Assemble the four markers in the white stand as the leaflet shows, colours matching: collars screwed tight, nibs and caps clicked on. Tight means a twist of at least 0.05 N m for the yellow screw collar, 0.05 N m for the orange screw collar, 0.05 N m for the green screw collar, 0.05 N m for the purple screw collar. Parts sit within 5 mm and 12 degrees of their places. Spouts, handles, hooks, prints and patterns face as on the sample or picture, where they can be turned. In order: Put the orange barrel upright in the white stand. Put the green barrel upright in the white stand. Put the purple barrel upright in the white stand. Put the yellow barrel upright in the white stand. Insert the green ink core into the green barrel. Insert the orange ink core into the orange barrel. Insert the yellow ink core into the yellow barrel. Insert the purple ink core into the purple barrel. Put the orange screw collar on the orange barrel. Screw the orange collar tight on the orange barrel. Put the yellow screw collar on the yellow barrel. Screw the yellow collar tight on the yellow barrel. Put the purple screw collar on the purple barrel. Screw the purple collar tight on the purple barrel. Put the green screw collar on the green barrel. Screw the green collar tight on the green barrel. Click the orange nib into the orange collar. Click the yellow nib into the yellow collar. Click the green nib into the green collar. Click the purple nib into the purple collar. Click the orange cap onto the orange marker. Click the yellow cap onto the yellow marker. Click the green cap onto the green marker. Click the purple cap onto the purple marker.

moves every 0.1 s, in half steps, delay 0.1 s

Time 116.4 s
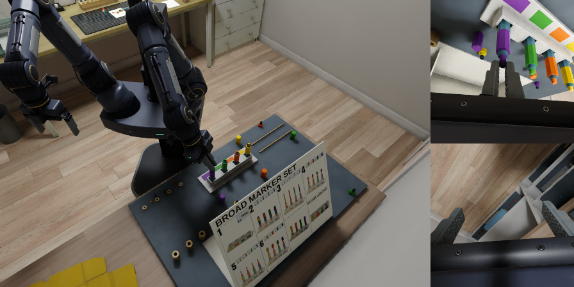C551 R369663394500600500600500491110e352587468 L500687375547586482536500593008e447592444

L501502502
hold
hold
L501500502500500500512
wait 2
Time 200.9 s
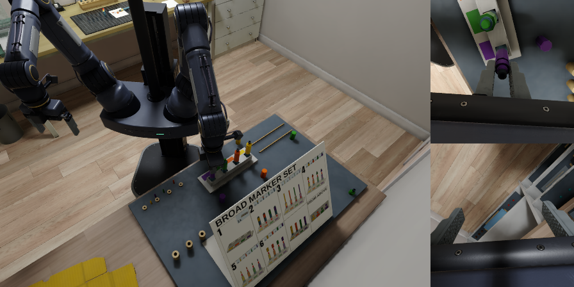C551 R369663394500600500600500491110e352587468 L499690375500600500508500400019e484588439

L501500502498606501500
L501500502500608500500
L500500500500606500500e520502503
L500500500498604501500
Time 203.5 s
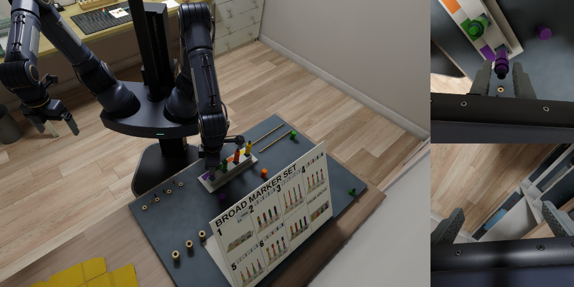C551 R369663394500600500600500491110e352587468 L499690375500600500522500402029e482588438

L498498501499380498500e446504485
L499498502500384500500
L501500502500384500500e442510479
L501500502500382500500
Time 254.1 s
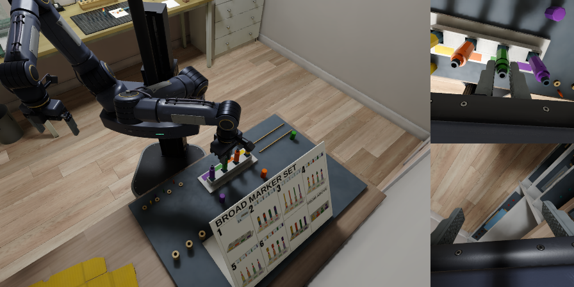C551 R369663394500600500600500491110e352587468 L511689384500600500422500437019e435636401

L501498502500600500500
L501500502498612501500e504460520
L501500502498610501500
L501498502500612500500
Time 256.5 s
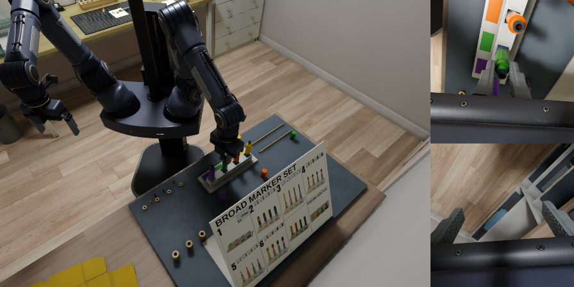C551 R369663394500600500600500491110e352587468 L511690384500600500562500422019e478587440

hold
hold
hold
hold
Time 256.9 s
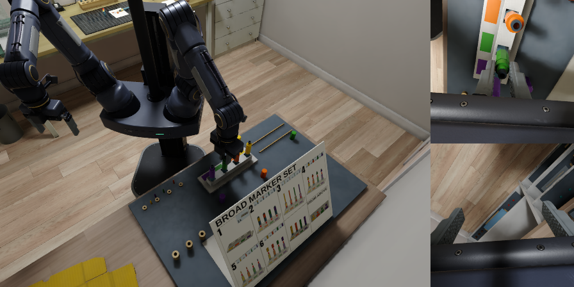C551 R369663393500600500600500491110e352587468 L511690384500600500573500432019e473588438

hold
L499500502500500500510
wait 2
L501498502
hold
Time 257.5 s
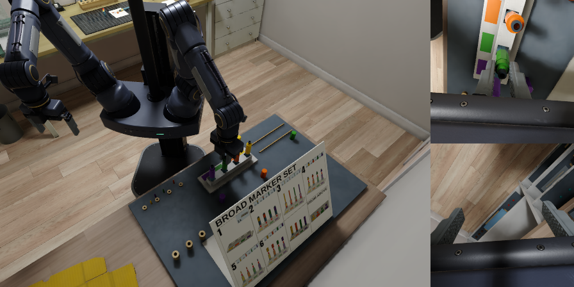C551 R369663394500600500600500491110e352587468 L511690384500600500573500432025e473588438

hold
L501498502500498500500
L501498502500476500500
L499498502500448500500
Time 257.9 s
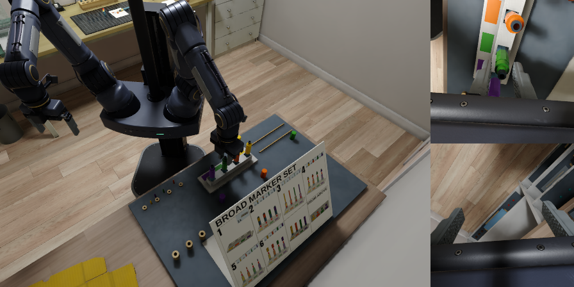C551 R369663394500600500600500491110e352587468 L511690384500600500575500433029e472588438

L499498502500418500500e453514474
L499498502500400500500
L499498502500390500500e436528460
L499498502500386500500
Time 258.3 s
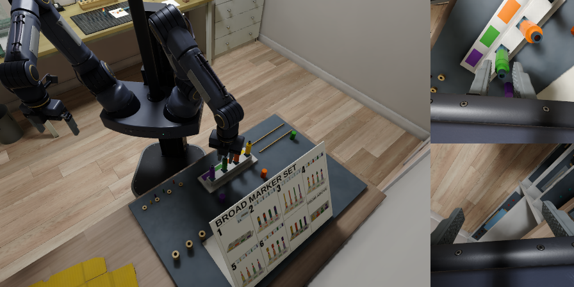C551 R369663394500600500600500491110e352587468 L511689384500600500599500489029e461592432

L501500502500384500500
L501500502500386500500e444542458
L501500502500388500500
L499498502500390500500e450548458
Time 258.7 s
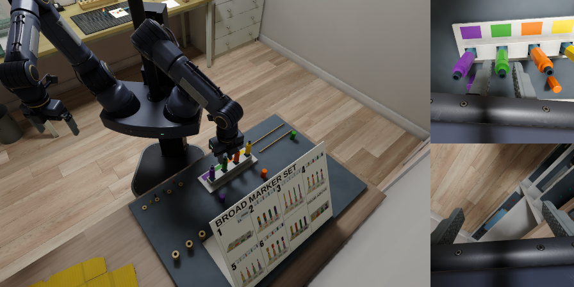C551 R369663394500600500600500491110e352587468 L510689384500600500576500566029e449601423

L499498502500386500500
L501500502500388500500
L501500502500388500500e468552461
L501500502500386500500
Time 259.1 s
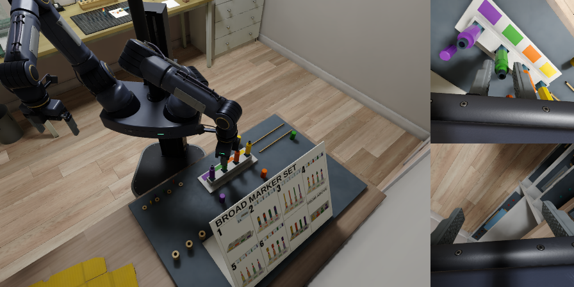C551 R369663394500600500600500491110e352587468 L510689384500600500504500600029e441611415

L500500500500384500500
L500498500500386500500e478552467
L501498502500386500500
L501500502500390500500e485552471
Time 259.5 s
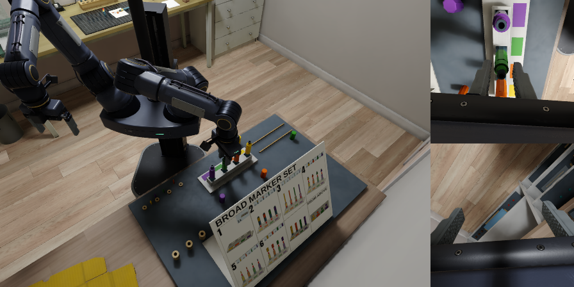C551 R369663394500600500600500491110e352587468 L510689384500600501429499571029e437622408

L502500501500386500500
L502500501500388500500e492548473
L501498502500386500500
L501500502500388500500e496544478
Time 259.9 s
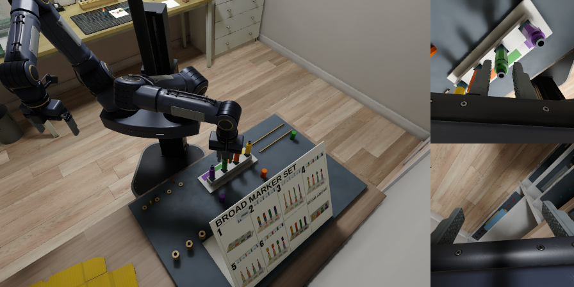C551 R369663394500600500600500491110e352587468 L510689384500600500400500497029e435632403

L502500501500404500500
L502500501500422500497e499534484
L501498502500454500500
hold
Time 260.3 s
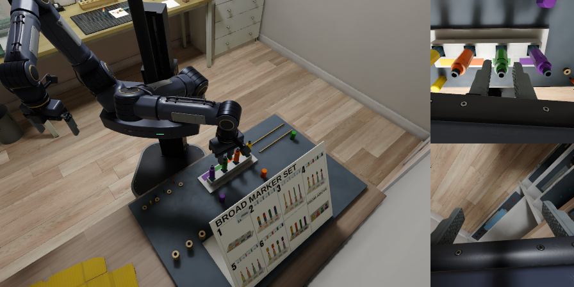C551 R369663394500600500600500491110e352587468 L511689384500600500422500437029e435638399

hold
L501498502500500500497
hold
L501500502500500500497
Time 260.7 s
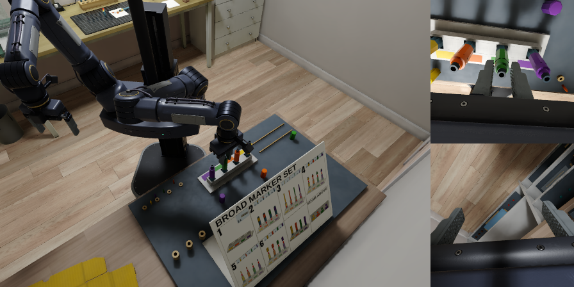C551 R369663394500600500600500491110e352587468 L510689384499600501424500435023e435638399

L501500502
L501500502500502500497
hold
hold
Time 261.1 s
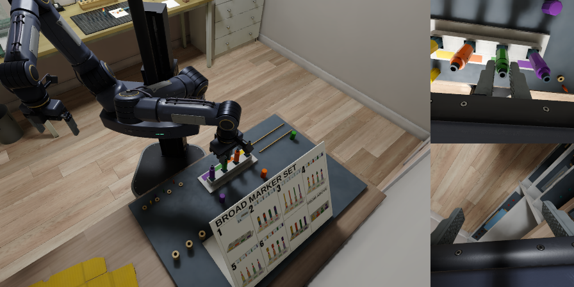C551 R369663394500600500600500491110e352587468 L510689384499600501424500435020e435638400

hold
L501498502498516501500
L501498502498534501500
L501498502500542500500
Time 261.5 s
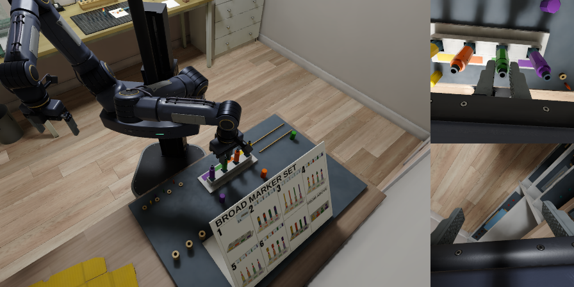C551 R369663394500600500600500491110e352587468 L510689384499600500417499445020e435636400

L501500502500544500500e498488507
L500500500500544500500
L501500502500542500500
L501498502500542500500
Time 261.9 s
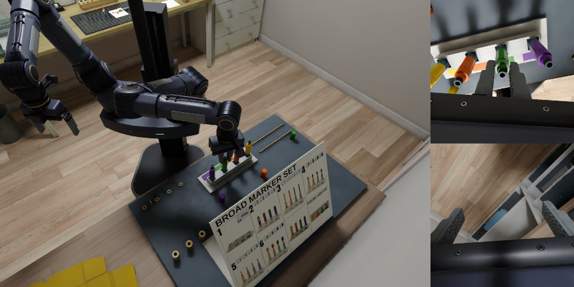C551 R369663394500600500600500491110e352587468 L510689384500600501404500473020e435633402

L499498502498540501500e500488506
L499498502498530501500
L501498502500520500500
L501498502500516500500
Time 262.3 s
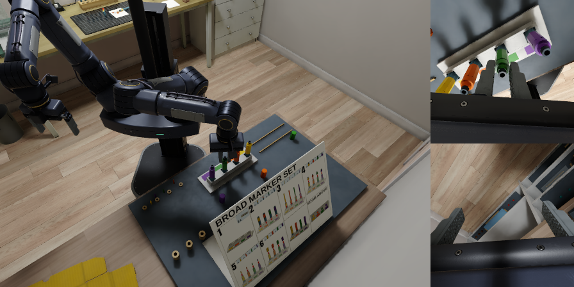C551 R369663394500600500600500491110e352587468 L510689384500600501400500496020e435631403

L501498502500514500500
L501498502500514500500
L501498502500516500500
L501498502500526500500
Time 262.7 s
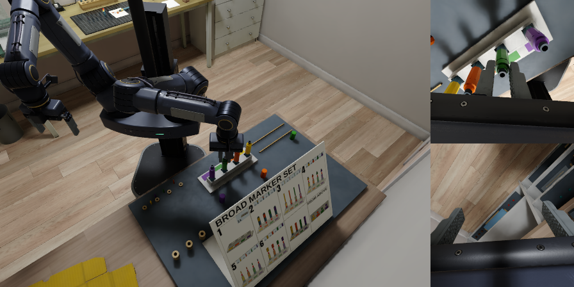C551 R369663394500600500600500491110e352587468 L510689384500600501400500507020e435629404

L501500502498536501500
L501500502498542501500
L499498502500542500500e502488508
L501498502500542500500
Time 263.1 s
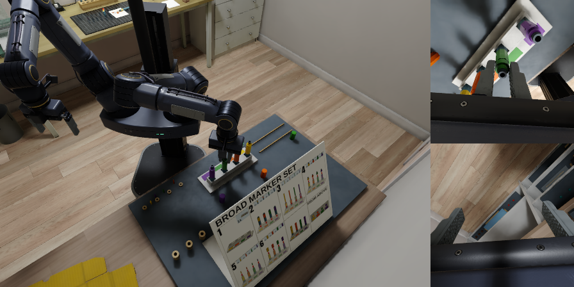C551 R369663394500600500600500491110e352587468 L510689384500600500406500534020e436626406

L500498500500544500500
L501498502500544500500
L501498502500542500500
L501498502500542500500e504486507
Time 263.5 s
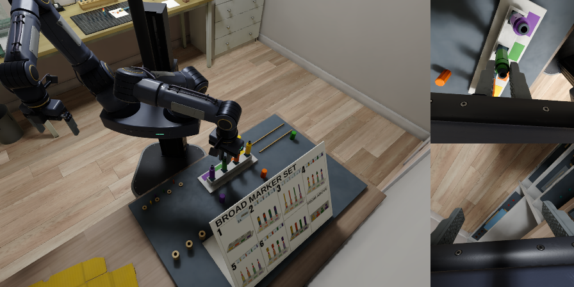C551 R369663394500600500600500491110e352587468 L510689384500600501421500562020e437622408

L501498502500542500500
L501498502500530500500
L501498502498520501500
L501498502498514501500
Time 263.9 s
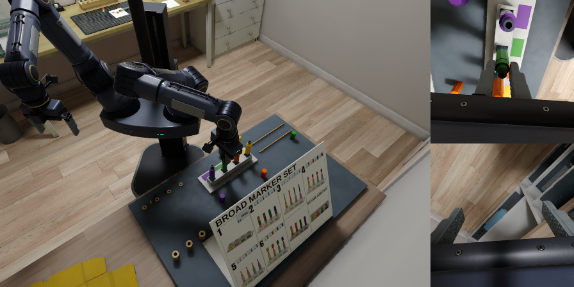C551 R369663394500600500600500491110e352587468 L510689384500600501438500578020e438619410

L501498502500514500500
L499498502500514500500
L499500502500516500500
L501500502500526500500
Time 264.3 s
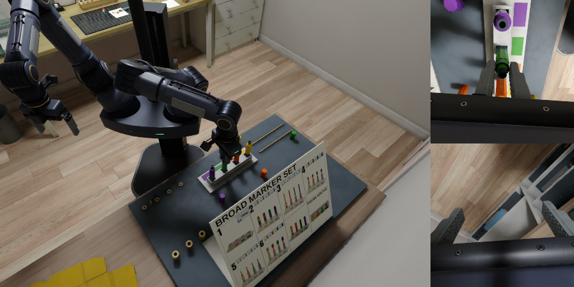C551 R369663394500600500600500491110e352587468 L510689384500600501447500585020e438617411

L501498502500536500500e506488507
L501498502500540500500
L501498502500542500500
L501500502500544500500
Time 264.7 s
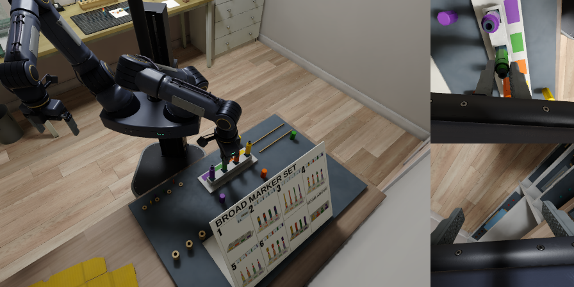C551 R369663394500600500600500491110e352587468 L510689384501600501468499595020e439615412

L501498502498542501500e510484512
L501498502498542501500
L501498502500542500500
L501498502500542500500
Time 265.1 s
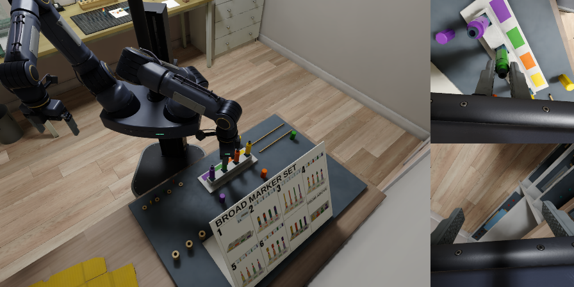C551 R369663394500600500600500491110e352587468 L510689384501600500503500600020e442610416

L501498502500542500500
L501498502500542500500
L501498502500544500500e512484511
L501498502500544500500
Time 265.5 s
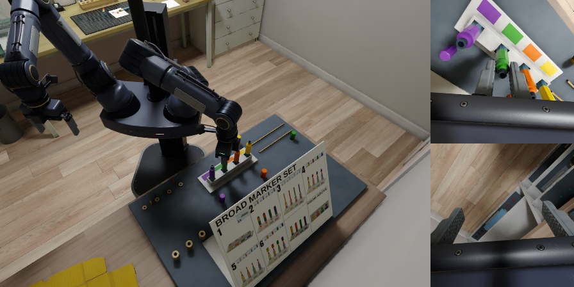C551 R369663394500600500600500491110e352587468 L511689384501600500530499595020e444607418

L501500502500542500500
L501500502500542500500
L501498502498542501500
L501498502500542500500
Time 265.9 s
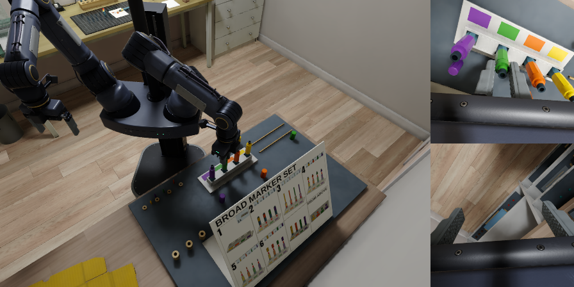C551 R369663394500600500600500491110e352587468 L511689384501600500561500579020e448602422

L501498502500542500500e515486510
L500498500500542500500
L501498502500542500500
L501498502500542500500
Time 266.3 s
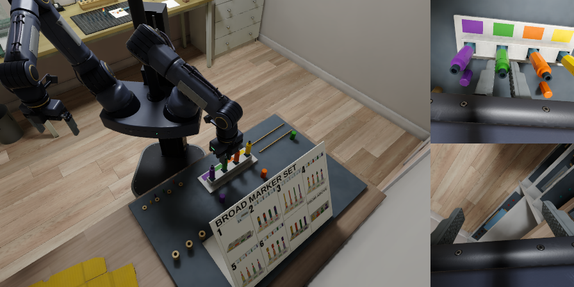C551 R369663394500600500600500491110e352587468 L511689384501600500583499556020e452598425

L501498502501542502500
L501498502501542502500e521488515
L501498502498542501500
L499498502498542501500
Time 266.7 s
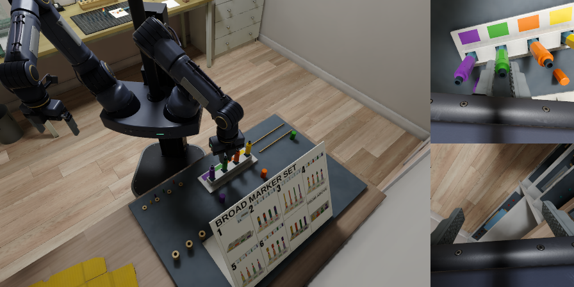C551 R369663394500600500600500491110e352587468 L511689384500600500596500529020e456595428

L499498502500542500500
L501500502500544500500e520488511
L501500502500542500500
L501498502500530500500
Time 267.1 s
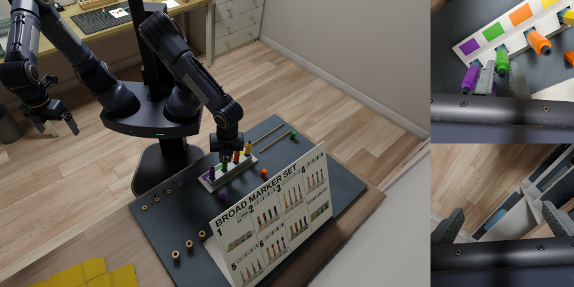C551 R369663394500600500600500491110e352587468 L511689384500600500600500497020e461593431

L501498502500520500500
L501498502500514500500
L501498502500514500500
L501498502500514500500
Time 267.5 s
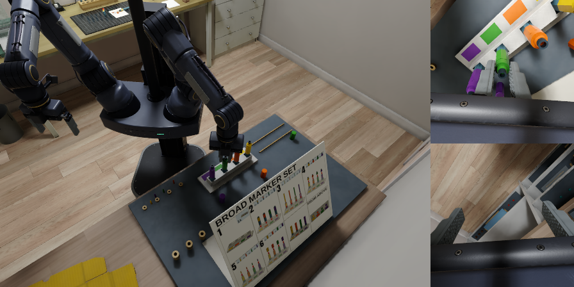C551 R369663394500600500600500491110e352587468 L511689384501600500599499485020e463591433

L501498502500516500500
L501498502500524500500
L499498502500536500500
L501498502500542500500e520492511
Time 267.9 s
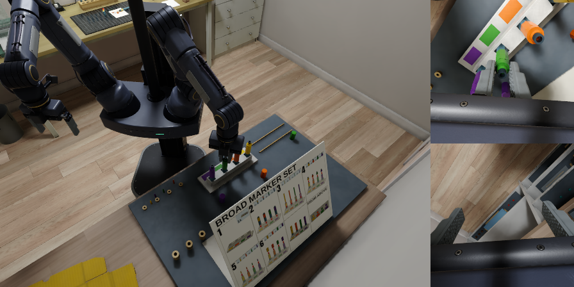C551 R369663394500600500600500491110e352587468 L511689384501600500594499467020e466590435

L501498502500542500500
L501498502500542500500
L501498502501542502500
L499498502501542502500
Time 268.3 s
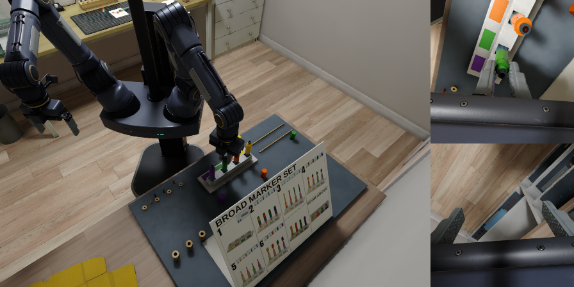C551 R369663394500600500600500491110e352587468 L511689384500600500580500440020e471588437

L499498502500540500500e517496510
L499498502500526500500
hold
hold
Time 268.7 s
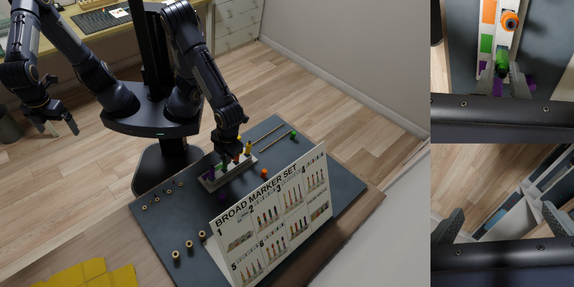C551 R369663394500600500600500491110e352587468 L511689384500600500566500425020e474588439

hold
hold
hold
L499496502
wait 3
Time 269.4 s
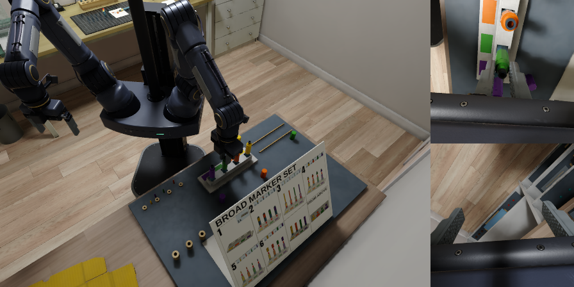C551 R369663394500600500600500491110e352587468 L511689384500600500567500426020e474588439

L499498502500518500500
L499498502500534500500
L499500502500542500500
L501500502501542502500
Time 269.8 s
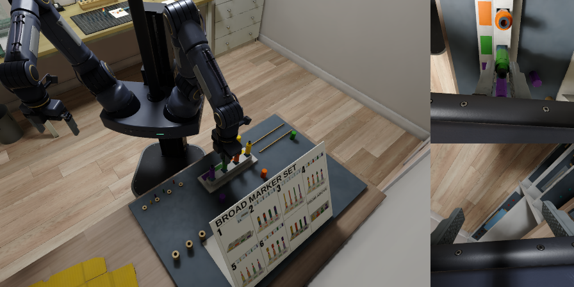C551 R369663394500600500600500491110e352587468 L511689384500600500551500414020e477587441

L501498502501542502500e519498507
L501498502500542500500
L499498502500544500500
L499498502500542500500
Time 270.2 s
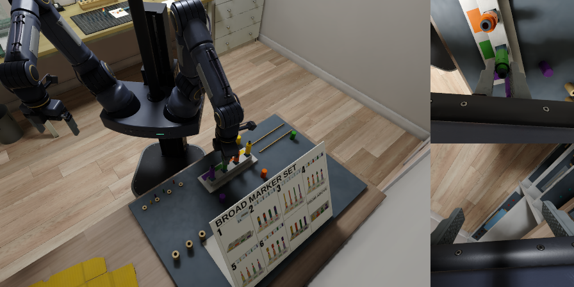C551 R369663394500600500600500491110e352587468 L511689384500600500522500402020e482587442

L499498502500544500500
L499498502500540500500
L499498502500532500500
L501498502500520500500
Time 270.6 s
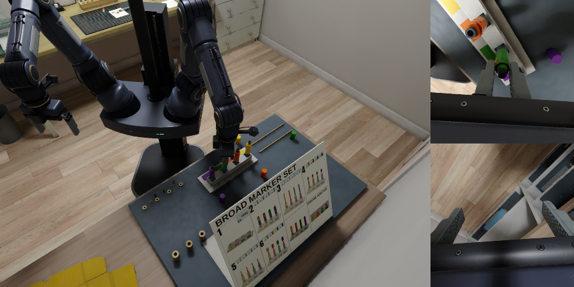C551 R369663394500600500600500491110e352587468 L511689384500600500494500400020e486587444

L499498502500492500500
hold
hold
hold
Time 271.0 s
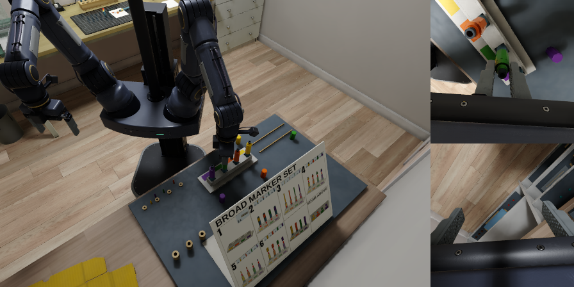C551 R369663394500600500600500491110e352587468 L510689384500600500497500400020e486586444

hold
L501500502500512500500
L501500502500522500500
L501498502500518500500
hold
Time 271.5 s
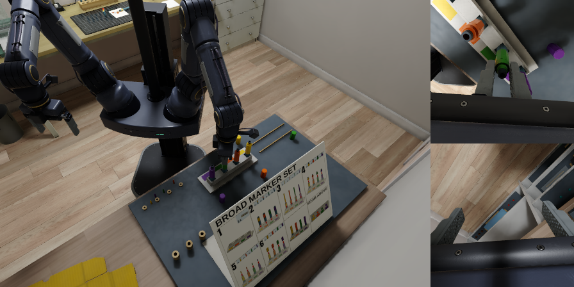C551 R369663394500600500600500491110e352587468 L510689384500600500488500401020e486587444

L499498502500502500500
hold
L499498502500502500500
L499498502500506500500
L499500502500508500500
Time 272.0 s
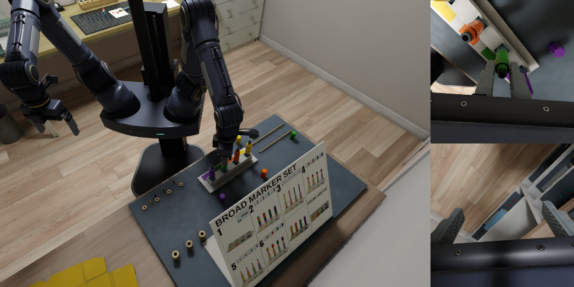C551 R369663394500600500600500491110e352587468 L510689384500600500485500401020e487586445

L501500502500506500500
hold
L501500502500502500500
hold
L499500502500502500512
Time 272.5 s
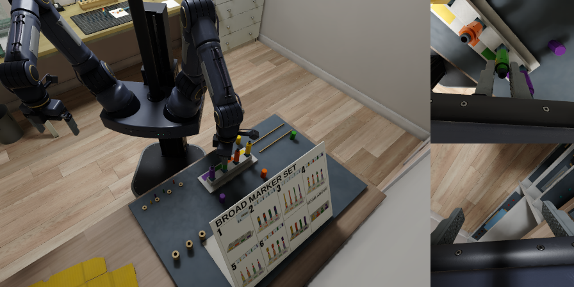C551 R369663394500600500600500491110e352587468 L511689384500600500482500402020e487587445

hold
hold
L499500502500500500500
hold
hold
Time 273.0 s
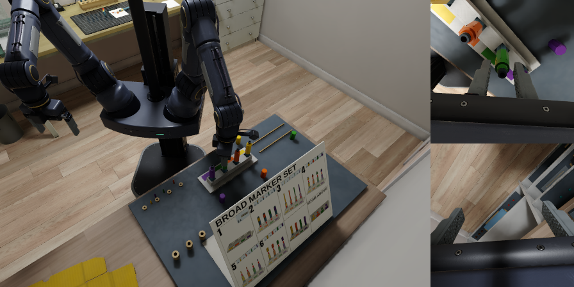C551 R369663394500600500600500491110e352587468 L510690384500600500482500402032e487587445

L501494502
L501478502
L496458501500500500497
L476444497e503494530
L452444491500498500500e493494527
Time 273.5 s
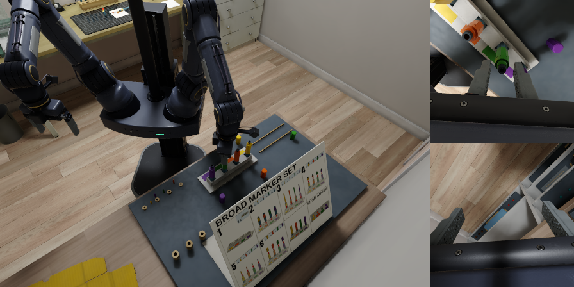C551 R369663394500600500600500491110e352587468 L510684384500600500482500402032e489586450

L427468484500496500500e475496507
L410502483500494500497e459498487
L401520481e445500475
L401524483500496500497e442502473
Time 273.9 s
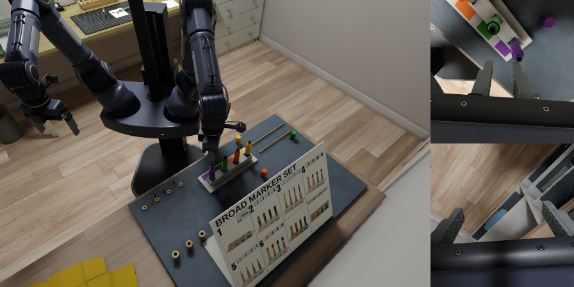C551 R369663394500600500600500491110e352587468 L494680380500600500485500401026e481585449

L403524482500494500500e440506472
L403530481501494502497e437510469
L413542482e437516464
L425558486498498501500e440520459
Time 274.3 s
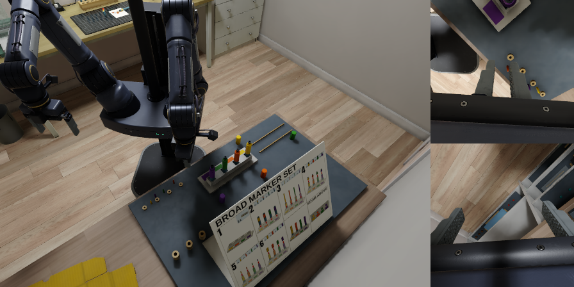C551 R369663394500600500600500491110e352587468 L473686376500600500489500401020e468587442

L443570492498498501500
L465574494500498500500
L482564497
L494544500
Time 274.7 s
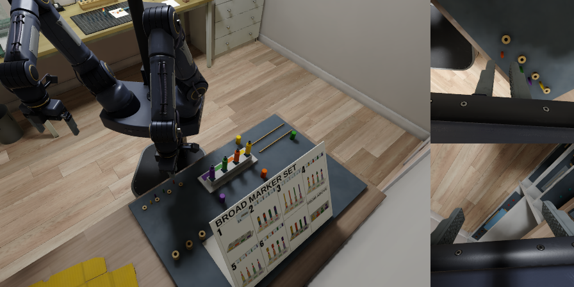C551 R369663394500600500600500491110e352587468 L463701374501600501490501400020e459592433

L501522502
hold
hold
L501498502
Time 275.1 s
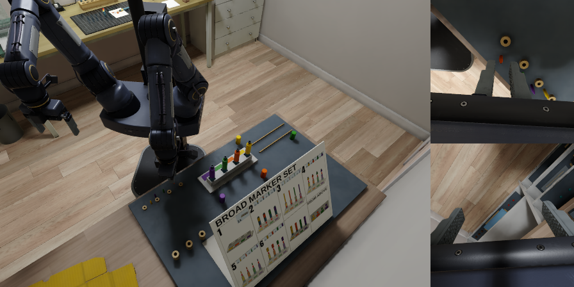C551 R369663394500600500600500491110e352587468 L462705374501600500490500400020e459593431

hold
hold
hold
L502498501
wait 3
L499518504
L497536505
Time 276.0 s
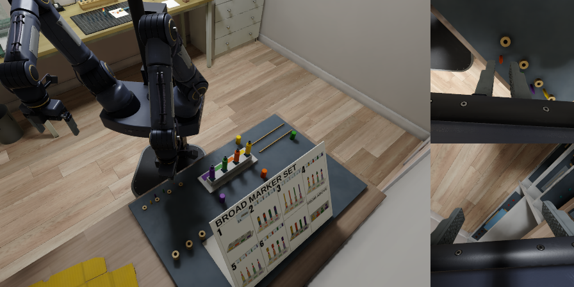C551 R369663394500600500600500491110e352587468 L462706374501600500490500401020e459593431

L499540504
L501532502e490514480
L501518502e492508488
Le497504497
